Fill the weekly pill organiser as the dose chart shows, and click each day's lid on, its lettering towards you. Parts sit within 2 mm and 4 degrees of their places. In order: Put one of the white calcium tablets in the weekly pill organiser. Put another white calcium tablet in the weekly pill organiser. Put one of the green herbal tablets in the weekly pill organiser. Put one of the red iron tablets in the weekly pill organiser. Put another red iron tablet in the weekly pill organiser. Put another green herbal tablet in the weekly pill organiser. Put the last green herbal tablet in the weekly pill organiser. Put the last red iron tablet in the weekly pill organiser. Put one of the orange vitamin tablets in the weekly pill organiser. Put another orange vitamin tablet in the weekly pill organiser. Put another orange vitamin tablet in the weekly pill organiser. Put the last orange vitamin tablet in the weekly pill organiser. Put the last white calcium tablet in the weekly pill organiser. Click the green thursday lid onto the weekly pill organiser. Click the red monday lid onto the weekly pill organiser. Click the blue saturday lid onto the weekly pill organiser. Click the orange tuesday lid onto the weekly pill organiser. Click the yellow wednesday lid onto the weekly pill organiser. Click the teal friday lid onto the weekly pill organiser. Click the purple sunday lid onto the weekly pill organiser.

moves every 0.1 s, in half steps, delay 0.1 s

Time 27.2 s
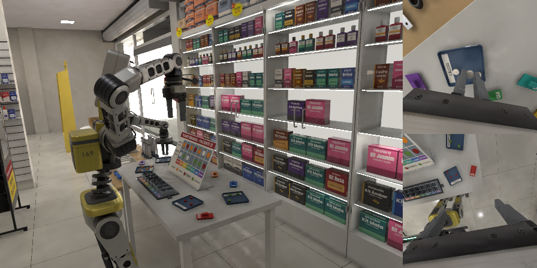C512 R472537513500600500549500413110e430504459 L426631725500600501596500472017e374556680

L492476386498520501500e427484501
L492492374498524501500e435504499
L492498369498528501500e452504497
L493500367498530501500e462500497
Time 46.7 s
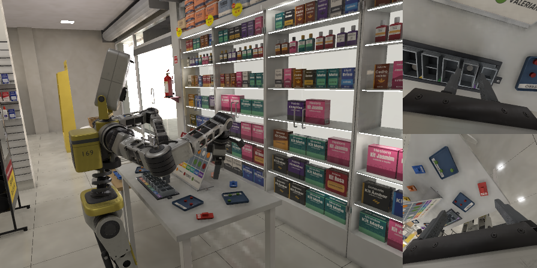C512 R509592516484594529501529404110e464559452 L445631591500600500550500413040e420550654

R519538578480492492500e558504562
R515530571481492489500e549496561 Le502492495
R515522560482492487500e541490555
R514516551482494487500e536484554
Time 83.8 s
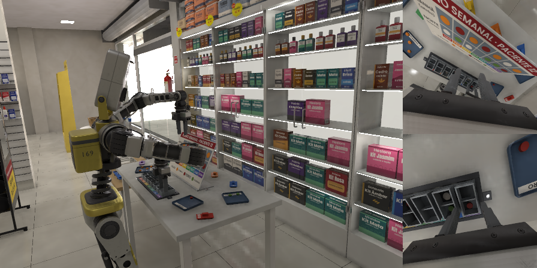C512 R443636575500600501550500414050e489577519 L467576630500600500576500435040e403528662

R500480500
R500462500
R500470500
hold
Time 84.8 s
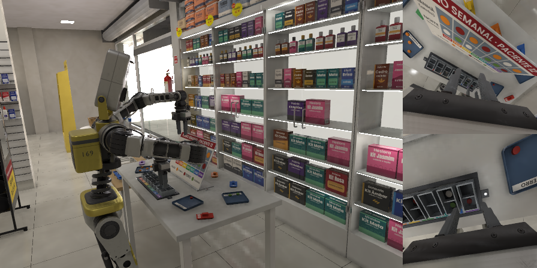C512 R444630575500600500549500413050e490574518 L467576630500600500576500435040e403528662

R555462468498526501500
R548466471498520501500
R536476478500510500500
R519488488
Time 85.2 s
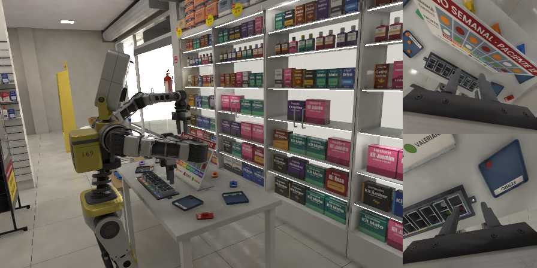C512 R454623569500600500536500407050e491569506 L467576630500600500576500435040e403528662

R507496496
hold
hold
B500500501
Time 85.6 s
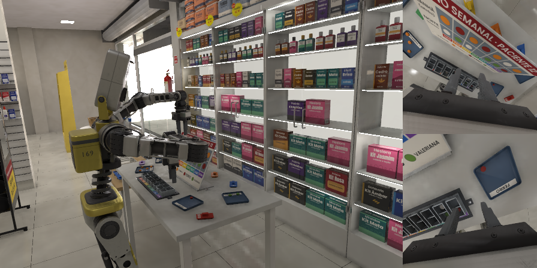C512 R457621567500600500534500406050e491568503 L467576630500600500576500435040e403528662

B501500510
B502500527
L499500503500498500500 B504500545
R499500503 L497500504 B506500557
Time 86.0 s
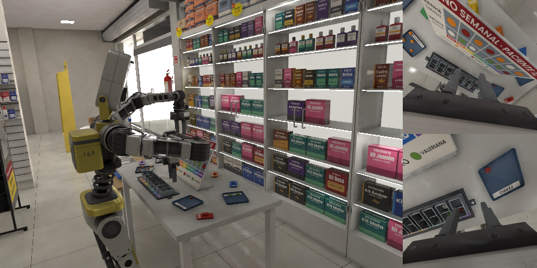C512 R457621571500600500539500408050e493568507 L464576634500600500579500439040e400528663

B506500562
B505501559
B504501549
B503500533
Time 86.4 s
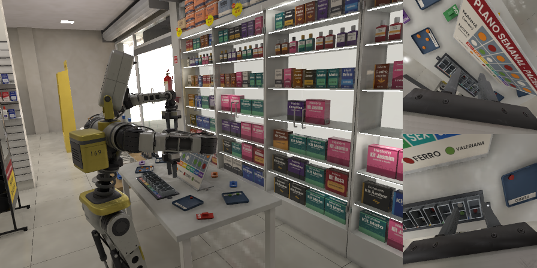C512 R454621586500600500555500416050e501568529 L449576650500600500589500455040e381528666

B502500514
R501500497 L504500498
hold
L500500500
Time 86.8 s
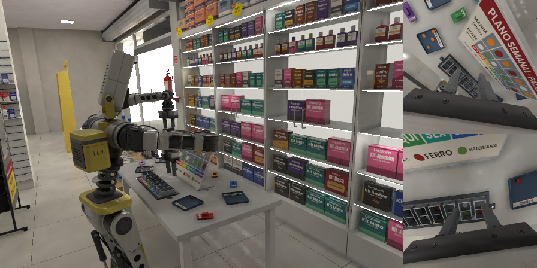C512 R453621590500600500558500419050e503568537 L446576653500600500591500458040e375528667

hold
hold
R522502487500508500477
R548504471500520500500
R573506454500538500500
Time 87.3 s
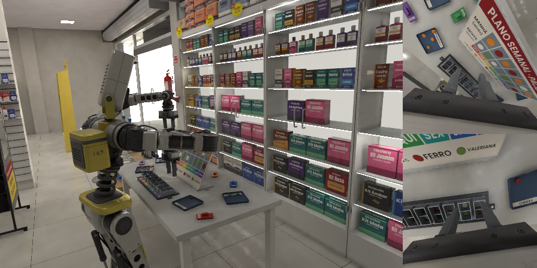C512 R454621589500600500556500417038e503567535 L446576653500600500591500458040e376528667

R590508443500556500500
R599510439500568500500
R599510439500576500500
R598508442499578498500
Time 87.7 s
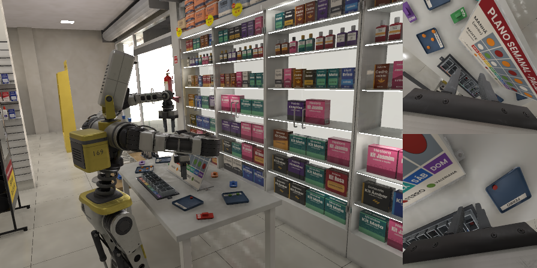C512 R473623577500600500522500402027e503566512 L446576653500600500591500458040e376528667

R595508443499578498500
R595508448500576500500
R597508449500576500500
R604510454499576498500
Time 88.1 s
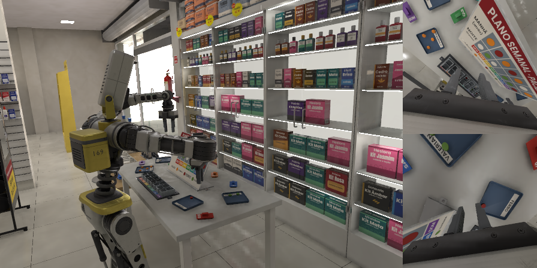C512 R493625565500600500464500407027e498564493 L446576653500600500591500458040e376528667

R611510467499574498500
R610512496500566500500
R601516523500554500500e523508549
R571526529499532498500e521504546
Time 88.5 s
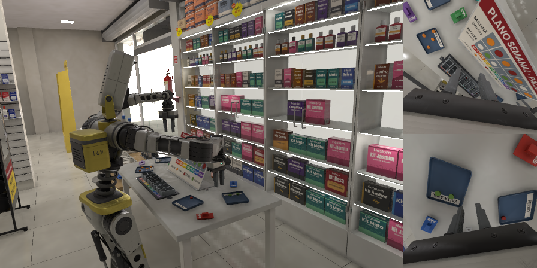C512 R516627558499600500421500439027e496563490 L446576653500600500591500458040e376528667

R538530521e514510536
R514524511e506508517
R503516505e503506510
hold
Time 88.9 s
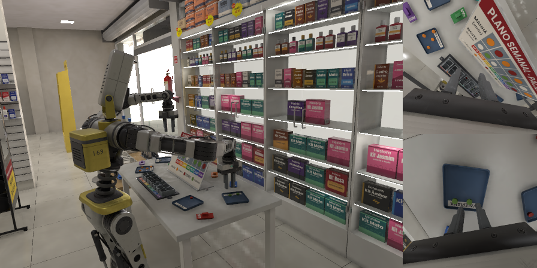C512 R527632563500600500413500451027e499565497 L446576653500600500591500458040e376528667

R498502501500500500500
hold
hold
hold
R500520500
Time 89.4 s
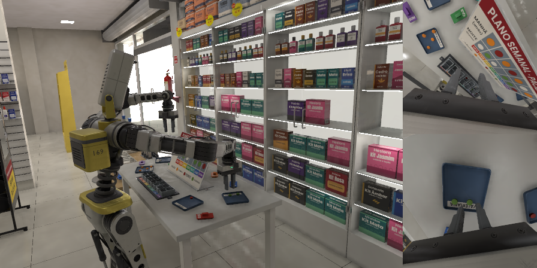C512 R527633563500600500413500451027e499565497 L446576653500600500591500458040e376528667

R500538500
R499540498
R500530500
R500518500
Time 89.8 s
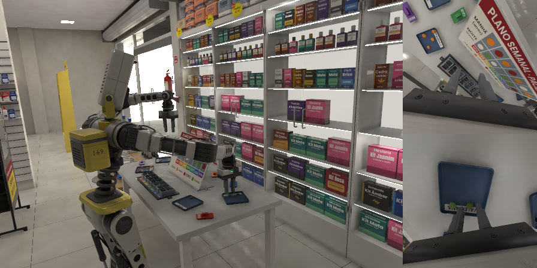C512 R527639563500600500413500451027e499567498 L446576653500600500591500458040e376528667

R500512500
hold
hold
R500500500500500500497
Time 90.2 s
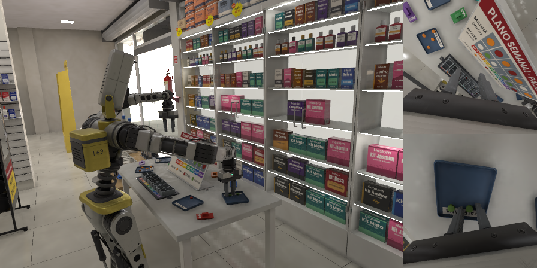C512 R527642563500600500413500451027e499568499 L446576653500600500591500458040e376528667

hold
R500500500500500500497
hold
R500500500500500500497
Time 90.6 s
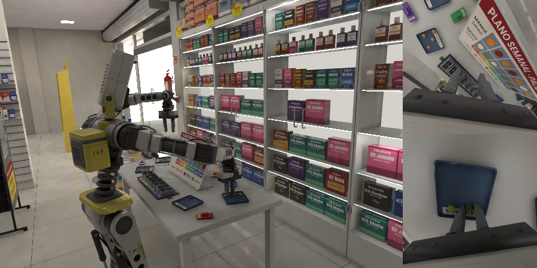C512 R527642563500600500413500451021e499568499 L446576653500600500591500458040e376528667

hold
R500500500500500500497
hold
R500500500500500500497
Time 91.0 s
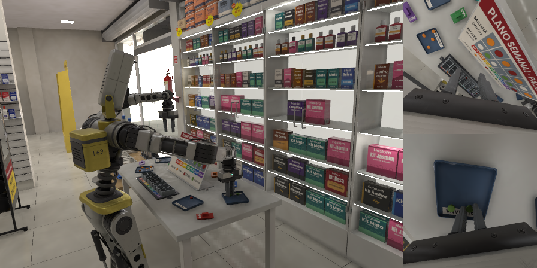C512 R527642563500600500413500451016e499568499 L446576653500600500591500458040e376528667

hold
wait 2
R500470500
R494440496500498500500
R471422483500490500500
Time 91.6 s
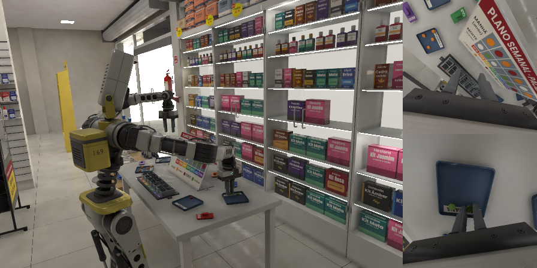C512 R527638563500600500413500450015e499567498 L446576653500600500591500458040e376528667

R443426471500482500500
R410452482500474500500
R386482506500466500500
R379500536498460501500
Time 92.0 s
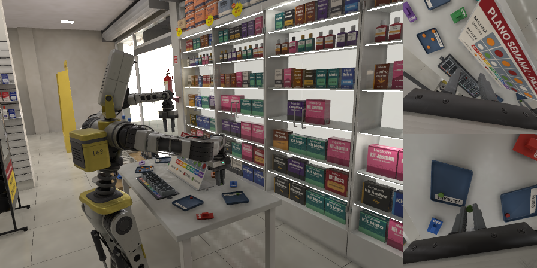C512 R512625559501600500422501438015e496562490 L446576653500600500591500458040e376528667

R382502559499456503500e523510551
R387502573499452503500e532512580
R391500577500450500500
R393500581500450500500
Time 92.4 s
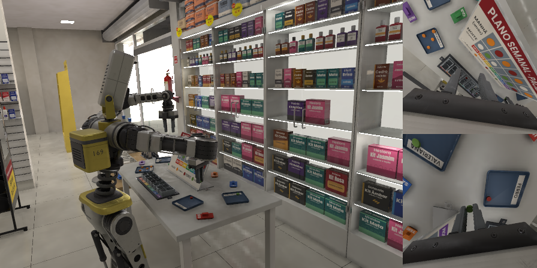C512 R487626572500600500447500415015e500564499 L446576653500600500591500458040e376528667

R393502581501450502500
R393502581501448502500
R395500580501448502500
R395498580500450500500
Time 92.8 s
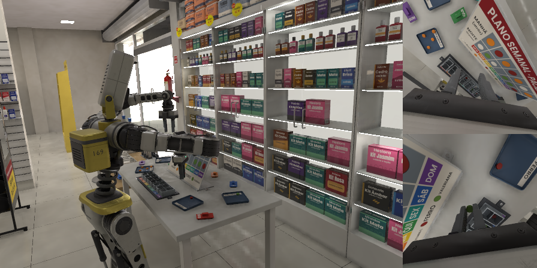C512 R464626589500600500482500402015e504569525 L446576653500600500591500458040e376528667

R393500581500450500500e465504639
R393500581501452502500
R393500581501454502500
R395502580501456502500
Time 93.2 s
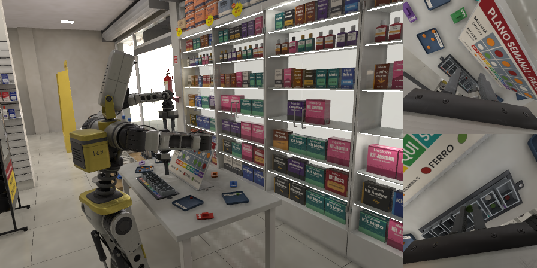C512 R442626607500600500519500402015e496571555 L446576653500600500591500458040e376528667

R395506580500460500500
R395514580500466500500
R401522575503472501500
R430534551503484501500
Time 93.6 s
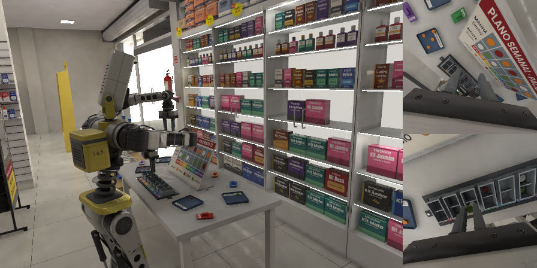C512 R419628624501600499545499411015e479572578 L446576653500600500591500458040e376528667

R463542528
R488534511501500502500
R499520503
hold
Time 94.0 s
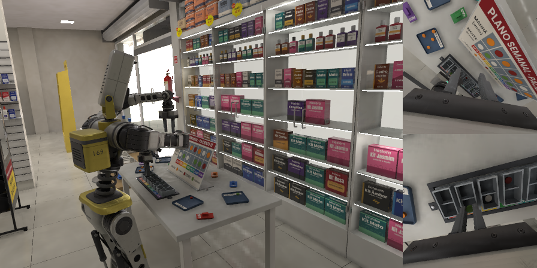C512 R412635629500600500550500413015e468575585 L446576653500600500591500458040e376528667

R500504500
hold
R500500500
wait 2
R501502502
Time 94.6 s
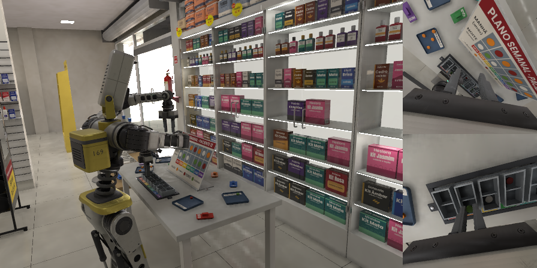C512 R412636629500600500549500413015e468576585 L446576653500600500591500458040e376528667

R502504504500498500500
hold
R498500501500500500535
hold
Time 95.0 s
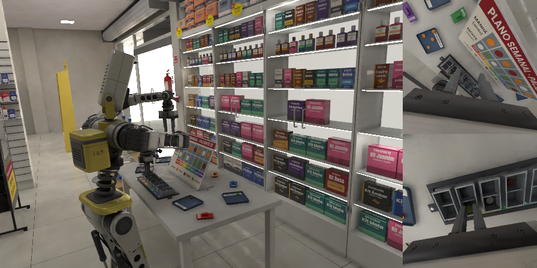C512 R412636630500600500550500413015e468576585 L446576653500600500591500458040e376528667

R500500500
hold
R500496500
R500478500
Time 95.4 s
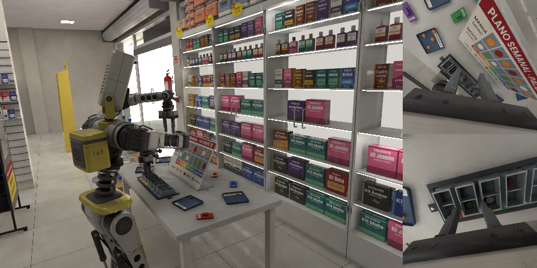C512 R412636630500600500550500413050e468576585 L446576653500600500591500458040e376528667

R500462500
R500472500
hold
R500500500
